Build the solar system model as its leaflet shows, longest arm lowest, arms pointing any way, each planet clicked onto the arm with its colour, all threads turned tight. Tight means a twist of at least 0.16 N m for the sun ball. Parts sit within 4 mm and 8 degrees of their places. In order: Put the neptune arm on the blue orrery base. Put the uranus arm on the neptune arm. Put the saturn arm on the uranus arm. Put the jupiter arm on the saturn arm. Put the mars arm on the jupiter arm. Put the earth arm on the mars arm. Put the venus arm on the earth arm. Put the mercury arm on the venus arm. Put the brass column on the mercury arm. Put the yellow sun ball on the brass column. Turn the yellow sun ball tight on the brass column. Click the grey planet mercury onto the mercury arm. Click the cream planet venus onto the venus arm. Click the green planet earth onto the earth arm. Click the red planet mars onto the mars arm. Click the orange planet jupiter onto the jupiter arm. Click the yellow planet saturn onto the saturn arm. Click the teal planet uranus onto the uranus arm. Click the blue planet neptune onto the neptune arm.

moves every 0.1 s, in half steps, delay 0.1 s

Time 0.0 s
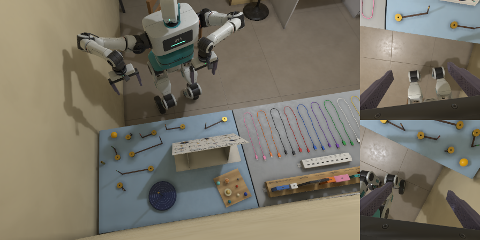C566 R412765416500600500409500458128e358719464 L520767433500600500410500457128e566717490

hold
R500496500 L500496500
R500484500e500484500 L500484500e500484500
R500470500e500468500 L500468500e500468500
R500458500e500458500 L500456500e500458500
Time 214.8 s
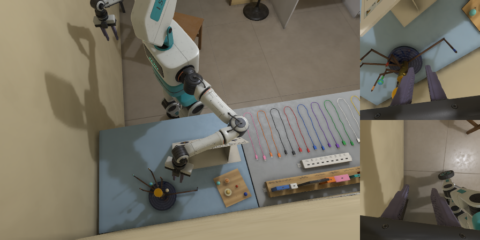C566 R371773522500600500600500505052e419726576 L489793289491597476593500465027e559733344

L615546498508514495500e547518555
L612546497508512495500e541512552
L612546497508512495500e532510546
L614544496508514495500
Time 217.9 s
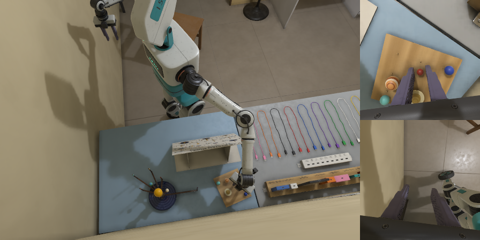C566 R371773522500600500600500505052e419726576 L569843287500600500576500435015e567745355

hold
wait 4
L496466500500502500500e510490512
L484434501500506500500e517478520
L449426506500512500500e516472514
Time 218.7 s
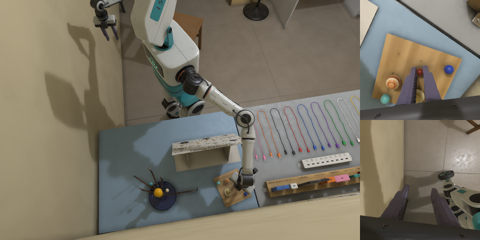C566 R371773522500600500600500505052e419726576 L568838287500600500575500434015e569742358

L413432508500518500500e511470510
L397436509502522499500e503480501
L391436508503522501500
L391438508501522502500
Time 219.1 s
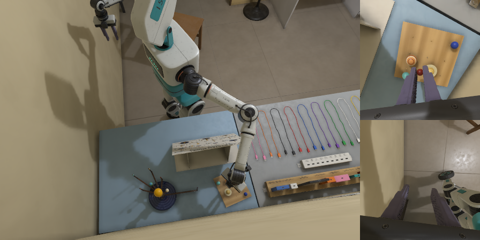C566 R371773522500600500600500505052e419726576 L549823288501600499565499424015e570737358

L392440510503522501500
L392438510503522501500e478492466
Re500500500 L394438508501520502500e475496464
L393438507501520502500e466500458
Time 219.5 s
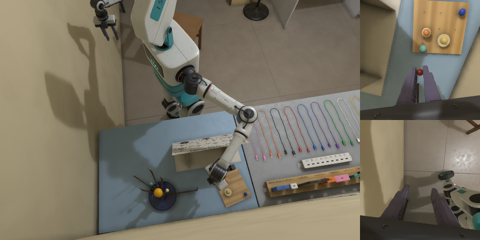C566 R371774522500600500600500505052e419726576 L525809291501600500551499414015e566735352

L391438508501522502500
L391440508500522500500
L392440510502522499500
L394440508503520501500
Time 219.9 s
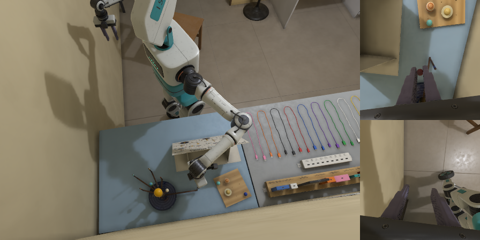C566 R371774522500600500600500505052e420725576 L501795292501600500536499407015e555732340

L393440507501520502500
L393438507500522500500
L393440507500522500500
L391458508500524500500
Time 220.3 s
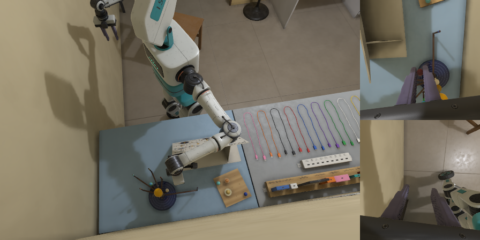C566 R371773522500600500600500505052e420725576 L477781294501600500521500402015e538728329

L397488509498528501500
L431544506499528503500
L471594502501526502500
L494598499501520502500
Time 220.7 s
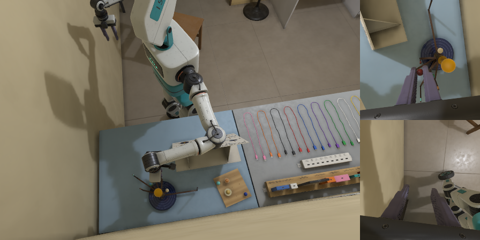C566 R371774522500600500600500505052e420725576 L459784296501600500500500400015e526728325

L502576499498514501500
L502540499
hold
hold
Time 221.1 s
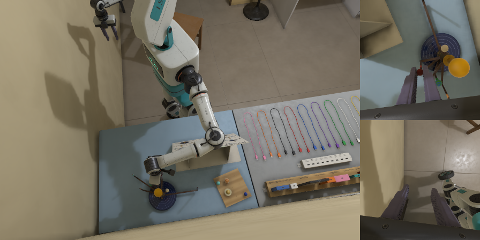C566 R371773522500600500600500505052e420725576 L458798296501600500491500400015e527730325

hold
hold
hold
L493514500
Re499500498 L488530500e489496498
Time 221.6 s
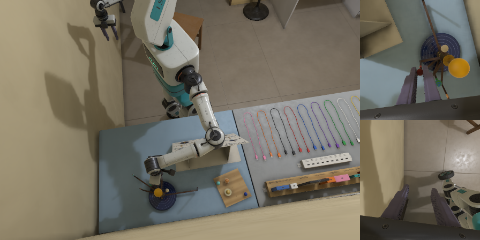C566 R371773522500600500600500505052e420725576 L458798296501600500492500400015e527730325

L491532501
L496524500
L500522500
L500518500
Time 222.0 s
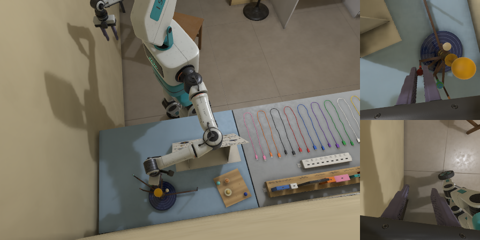C566 R371773522500600500600500505052e420725576 L457805296501600500492500400015e525730324

L502516503494500502500
L501514509488500500500
L502510506491500501500
hold
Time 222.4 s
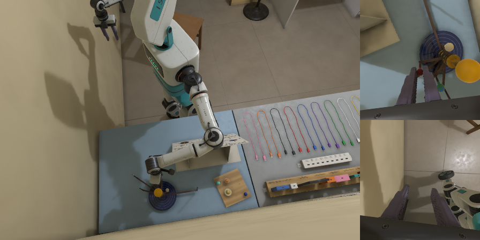C566 R371773522500600500600500505052e420725576 L457808297500600494492494401015e527730325

L500504500
hold
hold
L501512502499500498500
L501520502
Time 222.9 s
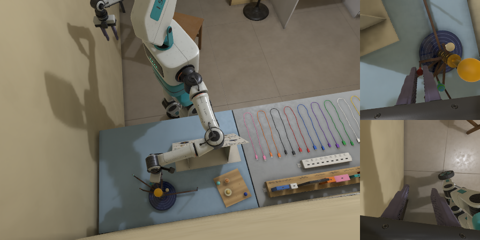C566 R371774522500600500600500505052e420725576 L457808297500600494492494401015e527730325

L503522501
L503520501500500500500
L504508500502500499500
L503498498506500498500
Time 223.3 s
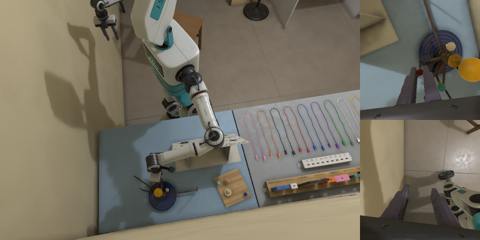C566 R371774523500600500600500505052e420725576 L456808297499600492492492401015e527730325

L503492493511500498500
L502490492513500499500
L498488494
L499486498
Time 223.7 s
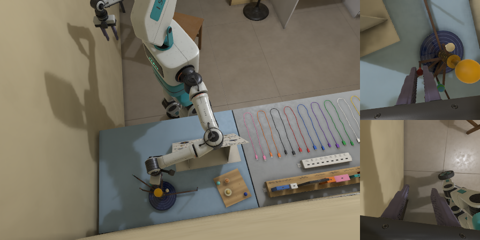C566 R371773522500600500600500505052e420725576 L457807296500600500492500400015e525730325

hold
hold
L499494503
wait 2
L498500504
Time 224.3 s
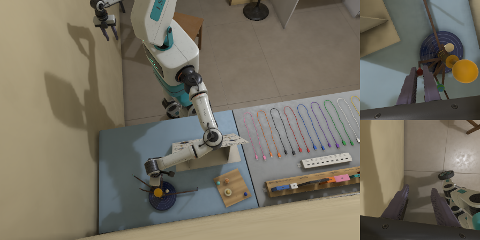C566 R371773522500600500600500505052e420725576 L457806295500600500492500400015e525730325

L498504504500500500510
hold
hold
L500500500
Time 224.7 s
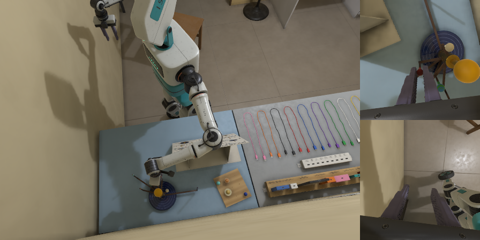C566 R371773522500600500600500505052e420725576 L457806296501600500492500400025e525730325

L503496501
L504470500
L514444500500498500518
L555458501500494500500
